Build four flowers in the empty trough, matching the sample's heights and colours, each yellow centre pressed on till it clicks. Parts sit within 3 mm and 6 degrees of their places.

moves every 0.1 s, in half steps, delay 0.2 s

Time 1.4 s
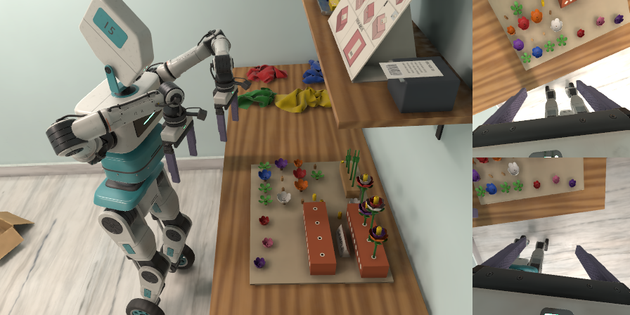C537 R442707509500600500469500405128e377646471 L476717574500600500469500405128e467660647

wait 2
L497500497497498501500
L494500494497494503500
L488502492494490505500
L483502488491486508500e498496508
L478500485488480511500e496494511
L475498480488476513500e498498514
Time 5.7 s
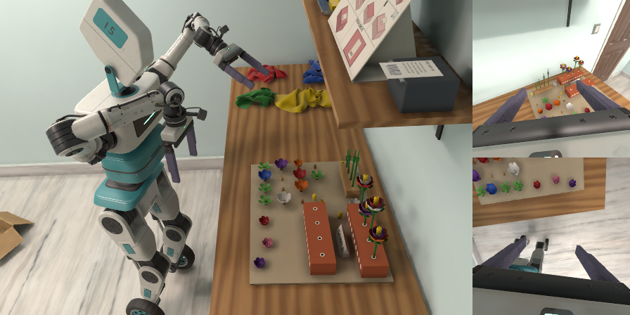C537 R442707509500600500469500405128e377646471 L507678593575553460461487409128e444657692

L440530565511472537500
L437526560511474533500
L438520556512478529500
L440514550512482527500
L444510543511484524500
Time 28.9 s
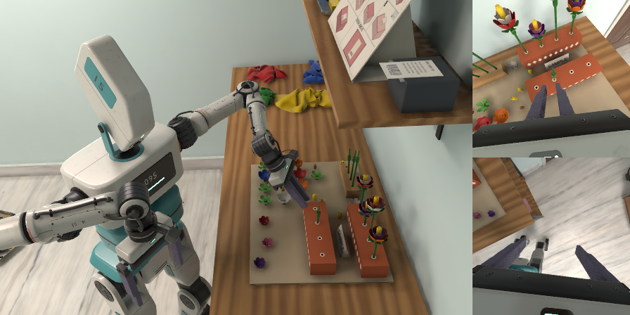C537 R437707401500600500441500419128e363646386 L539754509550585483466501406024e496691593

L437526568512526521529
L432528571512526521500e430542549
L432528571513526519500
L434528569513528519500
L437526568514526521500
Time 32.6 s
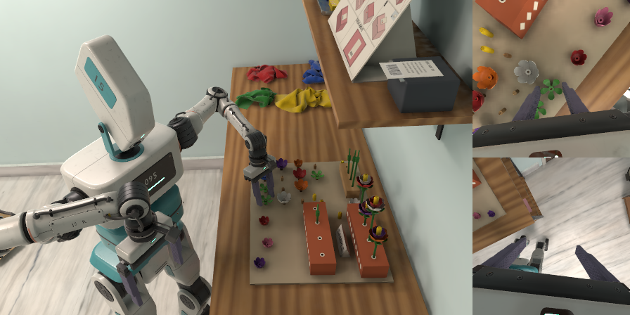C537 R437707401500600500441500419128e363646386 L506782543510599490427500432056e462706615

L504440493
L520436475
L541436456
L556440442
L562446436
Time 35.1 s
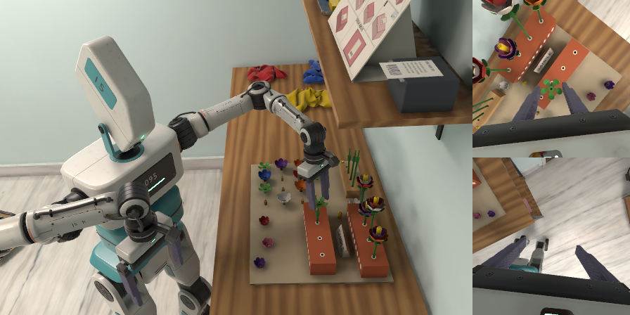C537 R437707401500600500441500419128e363646386 L550748501510599490427500432056e507682574

L500500500
hold
L500500500
hold
hold
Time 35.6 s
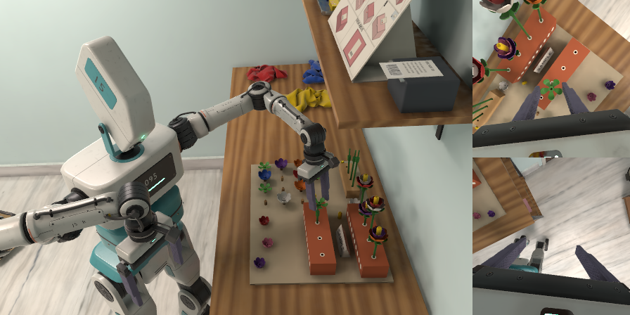C537 R437707401500600500441500419128e363646386 L550749501510599490427500432056e507682574

hold
hold
L500490500
L500476500
L504464495
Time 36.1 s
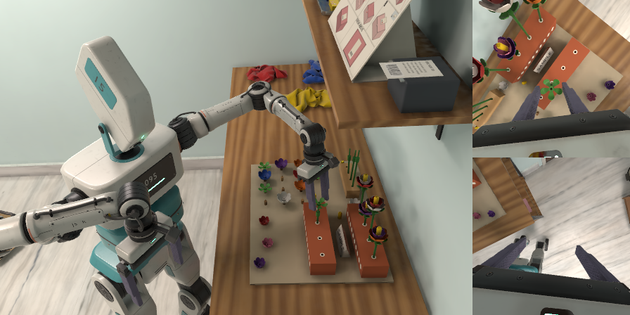C537 R437707401500600500441500419128e363646386 L550749501510599490427500432056e507682574

L507462490
L510466488
L510474488
L509486492
L503496497
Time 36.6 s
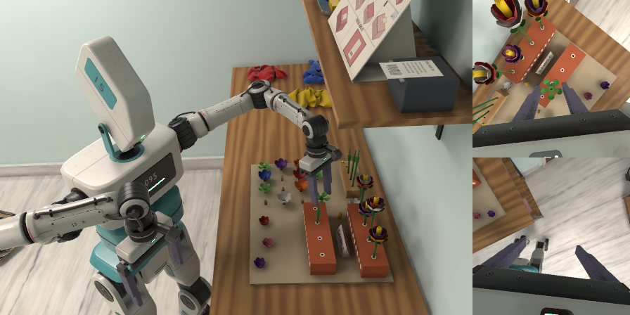C537 R437707401500600500441500419128e363646386 L552740499510599490427500432056e507680571

hold
hold
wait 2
L497508503
L493516508
L490526512
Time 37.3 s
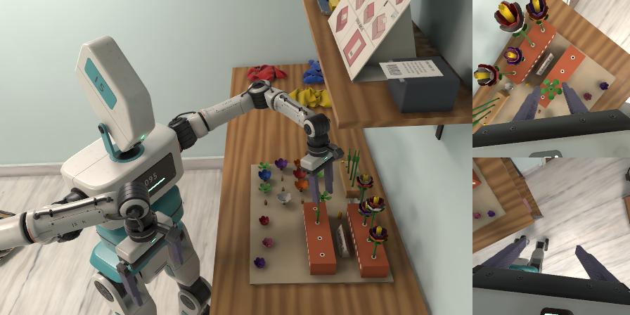C537 R437707401500600500441500419128e363646386 L552739499510599490427500432056e507679570

L489532513
L492530512
L496522505
L497512501
hold
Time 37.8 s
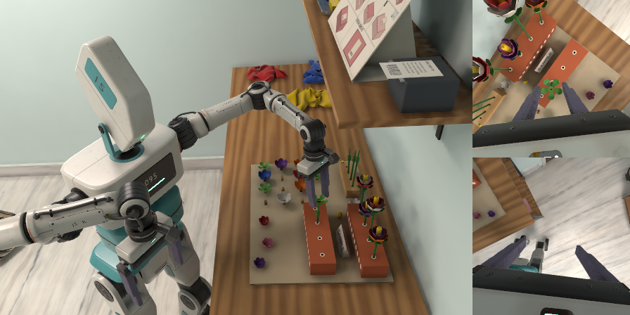C537 R437707401500600500441500419128e363646386 L550745502510599490427500432056e506682574

hold
hold
L500504500
L500508500
L500510500
L500510500
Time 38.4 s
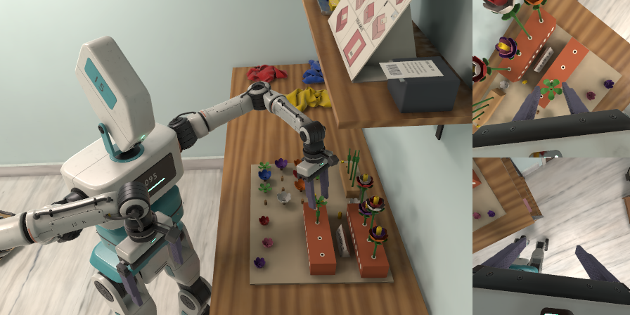C537 R437707401500600500441500419128e363646386 L550747502510599490427500432056e506683574

L500510500
L500512500e501496498
L500512500
L500510500
L499512502
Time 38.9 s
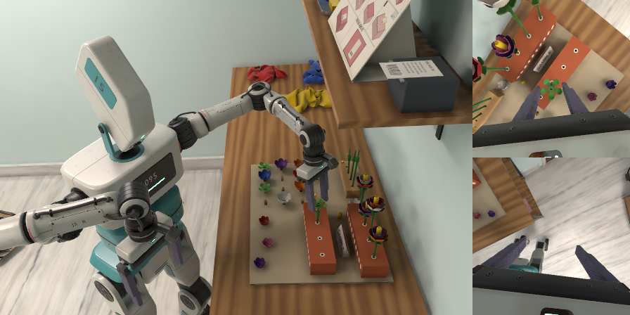C537 R437707401500600500441500419128e363646386 L550751502510599490427500432056e506683574

L499512502
L499510502
L499510502
L500512500
L500512500
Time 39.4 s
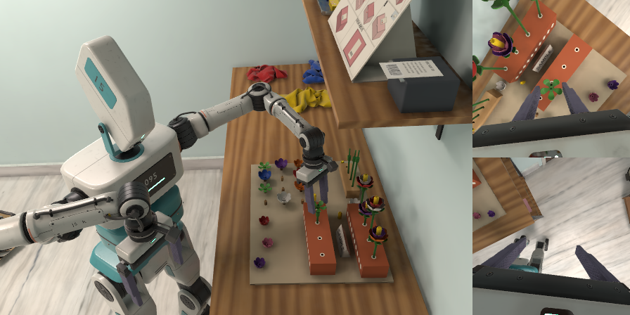C537 R437707401500600500441500419128e363646386 L549753502510599490427500432056e506684575

L498512499
L497510501
L499510502
L499510502
L500508500500498500512
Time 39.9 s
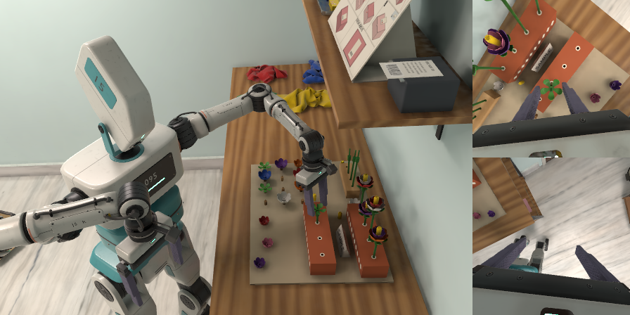C537 R437707401500600500441500419128e363646386 L549756502510599490427500432056e507685575

hold
hold
hold
hold
hold
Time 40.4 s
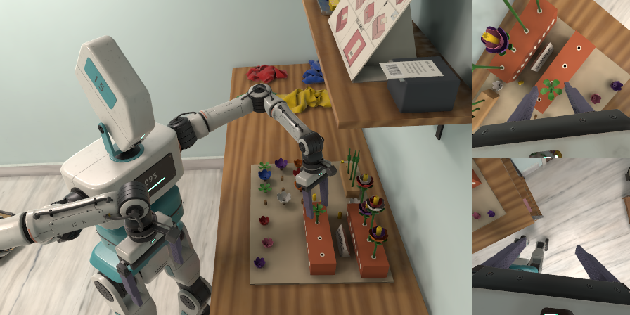C537 R437707401500600500441500419128e363646386 L549758502510599490427500431068e507686575

L500486500
L499470502
L498452508
L494446519
L488466544
L482492570
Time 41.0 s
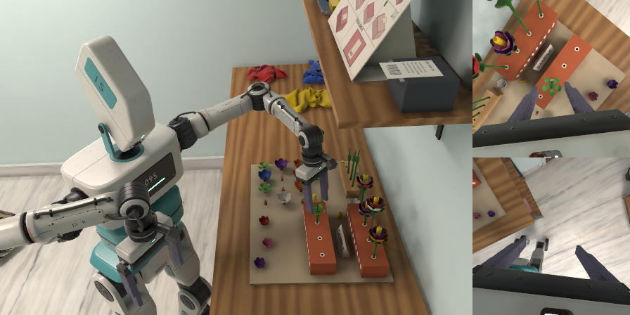C537 R437707401500600500441500419128e363646386 L549752503510599490427500431068e506684576

L479512588
L476520595
L473522598
L474522597
L476522597
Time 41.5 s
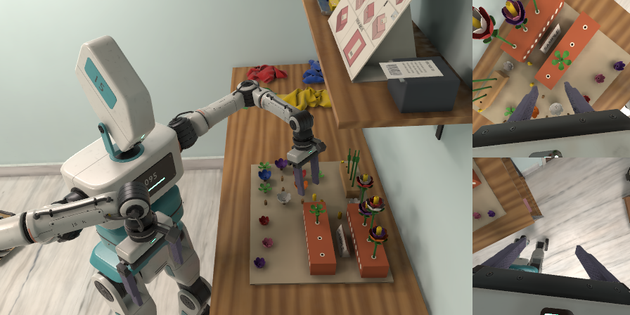C537 R437707401500600500441500419128e363646386 L543750525510599489427500431068e496689592

L475524599
L475524599e429548547
L474522597
L474522597502502501500
L473522598
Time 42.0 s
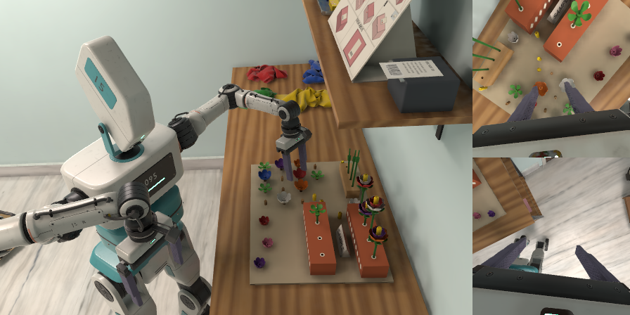C537 R437707401500600500441500419128e363646386 L536756551510599489427500432068e477701609

L473524598
L476524597e434532517
L476522597e440530511
L476522595e441524509
L479530586e452514506
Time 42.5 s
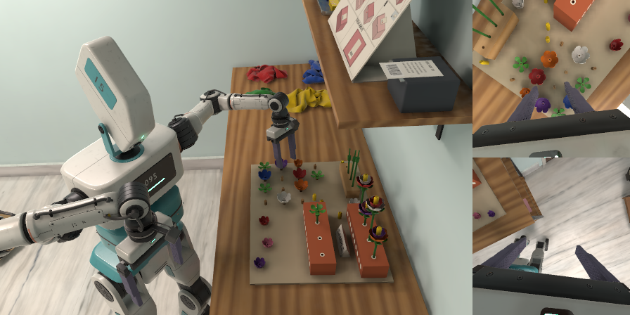C537 R437707401500600500441500419128e363646386 L529763578510599489426500432068e457711616

L483538568e463510503
L489536541e477508501
L495532517
L499520504
L500506500
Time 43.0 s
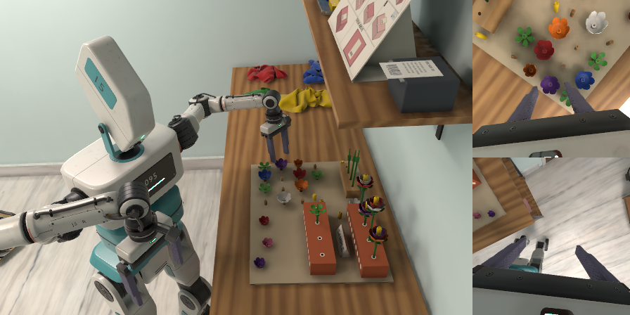C537 R437707401500600500441500419128e363646386 L524771596510599490427500432068e445716617

hold
hold
L505510497
L509522497
L507528498
L504524499
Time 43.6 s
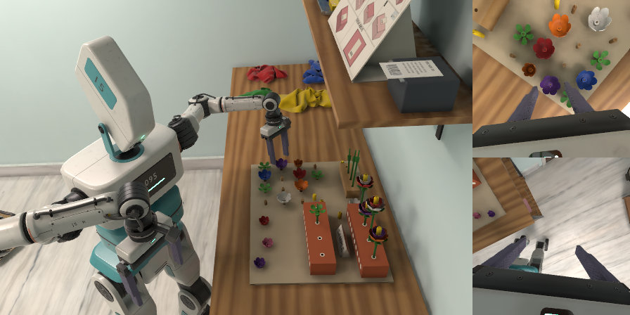C537 R437707401500600500441500419128e363646386 L524773596510599490427500432068e445716617

L502514501
hold
hold
L500500500500500500486
hold
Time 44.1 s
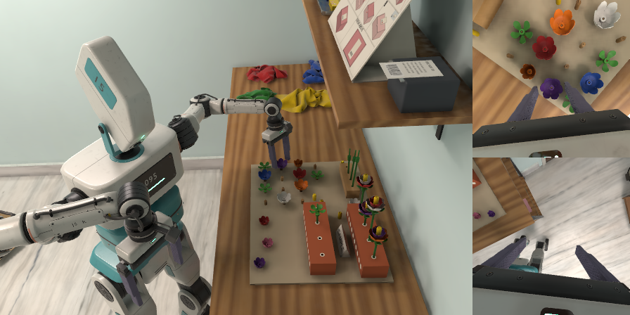C537 R437707401500600500441500419128e363646386 L526779595510599490427500432068e446716617

hold
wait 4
L501500498500500500497
hold
L500500500
hold
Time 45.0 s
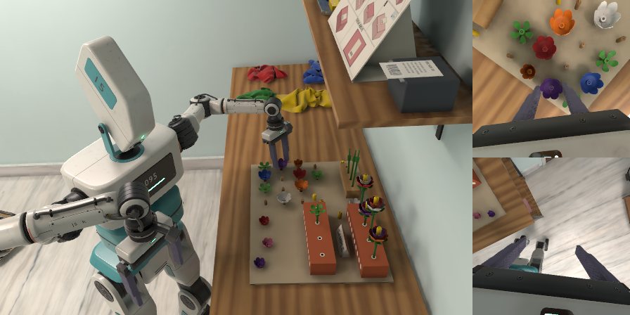C537 R437707401500600500441500419128e363646386 L526779595510599490427500432056e446716617

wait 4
L499502502
hold
hold
hold
L500488500
L500472500e504500499
L501454498e509498499
L502444492e513494500
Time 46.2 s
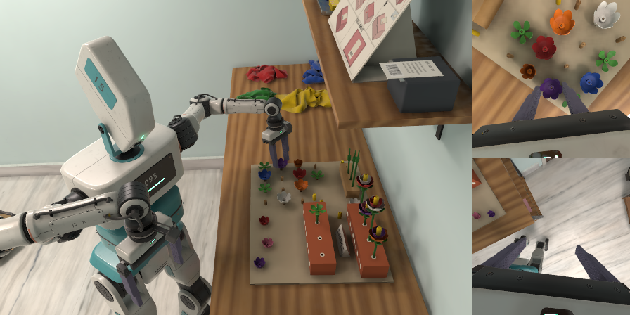C537 R437707401500600500441500419128e363646386 L526778596510599490427500432056e446716617

L507448471e523490499
L513458445e537488497
L521464421e552480493
L524470405e560480489
L524472398e567474486
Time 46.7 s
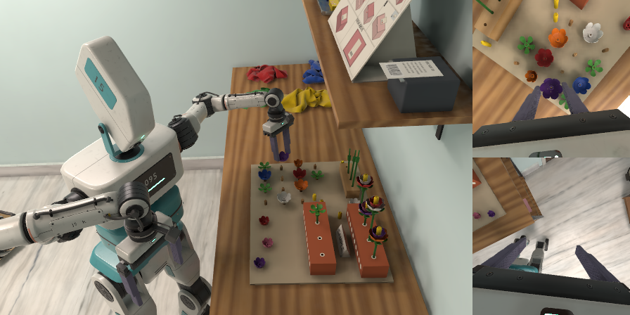C537 R437707401500600500441500419128e363646386 L527765589510599490427501432056e450714617

L525472401e571472480
L523472400
L525470399
L524472398
L525472401
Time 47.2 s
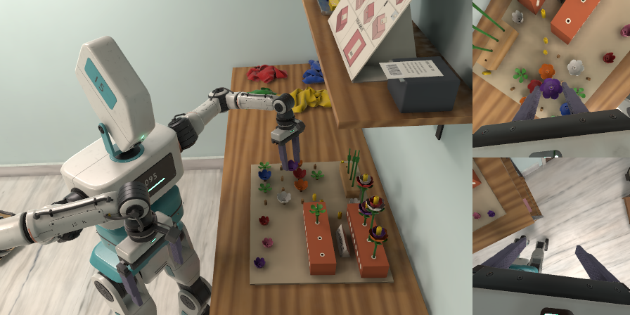C537 R437707401500600500441500419128e363646386 L534757563510599491427501432056e468706613

L525472401
L523472400
L525470399
L525470399
L525472401e554452427
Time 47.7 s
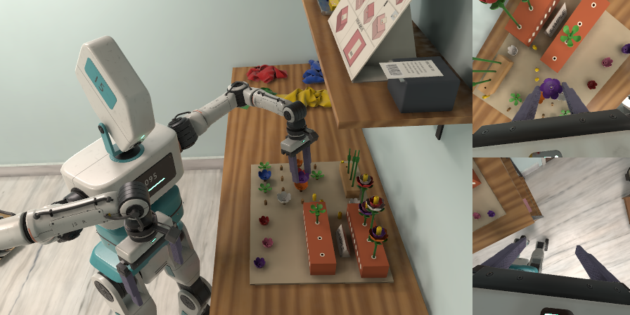C537 R437707401500600500441500419128e363646386 L540750538509599491427501432056e489694600

L524474403
L521476414
L516486430
L511504457
L506518481
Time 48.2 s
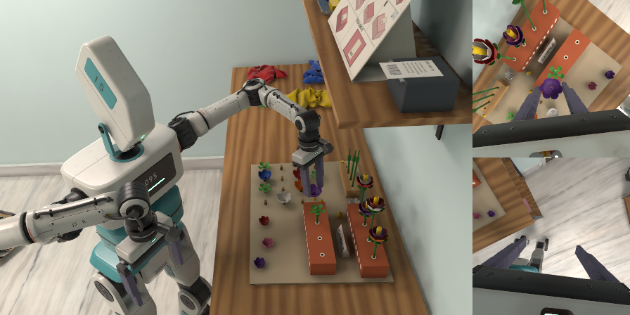C537 R437707401500600500441500419128e363646386 L547742511509599491427501432056e503682580

L502516492
hold
hold
hold
hold
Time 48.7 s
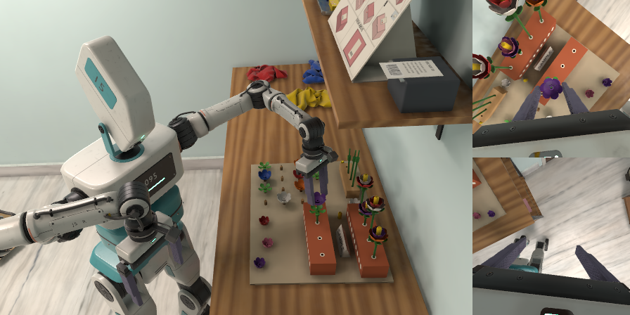C537 R437707401500600500441500419128e363646386 L549744503510599490427501432056e506682575

L499504502
L499508502
L499512502
L500512500
L501512498
L500510500
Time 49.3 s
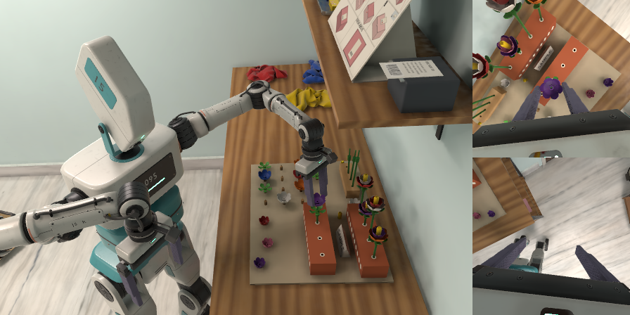C537 R437707401500600500441500419128e363646386 L549746503510599490427501432056e506682575

L500510500
L500512500
L501512498
L501512498
L501510498
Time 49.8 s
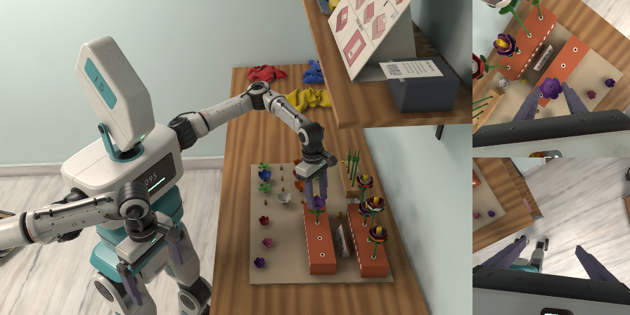C537 R437707401500600500441500419128e363646386 L549749503510599490427500432056e506683575

L500510500
L500510500
L500510500500500500512
hold
hold
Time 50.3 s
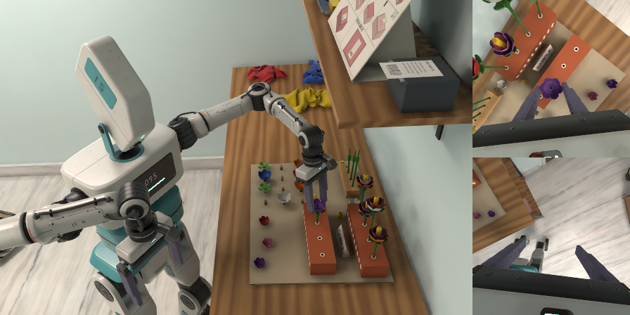C537 R437707401500600500441500419128e363646386 L549752503510599490427501432056e506684575

hold
hold
hold
L500486500
L500468500
L492454498
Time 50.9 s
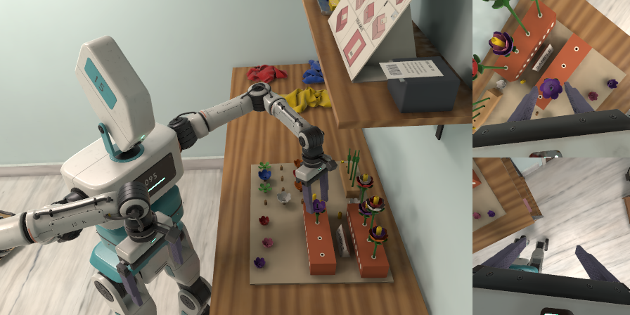C537 R437707401500600500441500419128e363646386 L549752503510599490427501432068e506684575

L481452494500500500484e496478499
L457476489
L433506485
L417532482
L412544479
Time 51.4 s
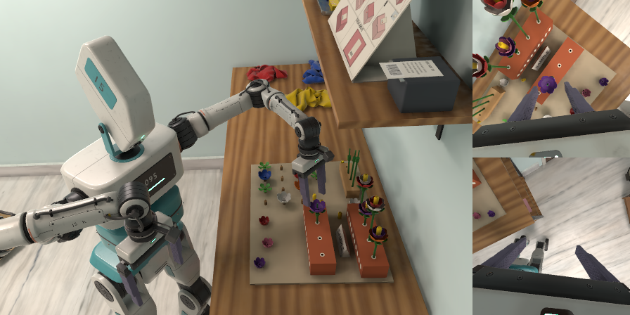C537 R437707401500600500441500419128e363646386 L544743501510599490427500432068e505681576

L412554479
L414560479
L416566480e508508488
L422568482499500502500e510506480
L433570485
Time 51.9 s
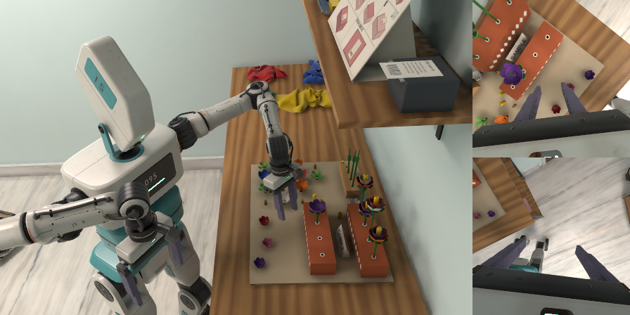C537 R437707401500600500441500419128e363646386 L523753496510599490427501432052e505684577

L447568488
L469554492499500502500
L486538498
L498520499
L500506500
